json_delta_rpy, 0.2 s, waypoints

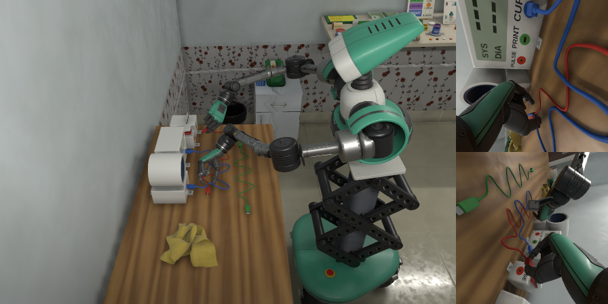R 640 -205 89, 64 0 -77, 1 100 0, 4, tips 15 33 124, 15 61 125, 7 45 63, -10 43 56, -22 42 51. L 629 61 18, 0 65 -76, -100 0 0, 17, tips 16 -25 124, 15 -69 125, 7 -44 74, -10 -40 66, -22 -39 59. Base. Camera 492 1190 1074, 3 -78 -62, -100 -2 -4

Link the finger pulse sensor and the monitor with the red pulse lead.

{"right": {"position": {"x": -0.2, "y": 0.3, "z": 0.4}, "grip": 0.00, "thumb": {"thumb_x": 0.8, "thumb_y": 8.2, "thumb_z": -2.2}, "index": {"index_x": 1.0, "index_y": -7.2, "index_z": -2.1}, "middle": {"middle_x": 0.0, "middle_y": -0.1, "middle_z": 0.5}, "ring": {"ring_x": -0.2, "ring_y": 0.3, "ring_z": -0.2}, "little": {"little_x": 0.8, "little_y": -0.9, "little_z": 0.6}}, "left": {"position": {"x": -0.3, "y": 19.2, "z": -4.1}, "rotation": {"roll": -0.1, "pitch": -0.1, "yaw": 0.0}, "thumb": {"thumb_x": -0.2, "thumb_y": -0.1, "thumb_z": 0.0}, "index": {"index_x": 0.1, "index_y": -0.1, "index_z": -0.2}, "middle": {"middle_x": 0.0, "middle_y": -0.1, "middle_z": 0.2}, "ring": {"ring_x": 0.0, "ring_y": 0.1, "ring_z": 0.0}, "little": {"little_x": 0.3, "little_y": 0.0, "little_z": 0.1}}, "base": {"forward": -0.1, "left": 0.0, "turn_left": 0.0}}
